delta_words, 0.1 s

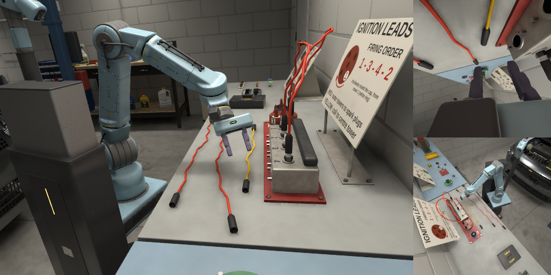R 39 312 678, 19 78 -59, 98 -16 9, 41. Base. Camera 409, -3 37 93, 100 9 0

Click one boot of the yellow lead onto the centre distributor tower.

R left 5 down 8 away 1 tipnear 4 ccw 6 tipleft 5 B500500500
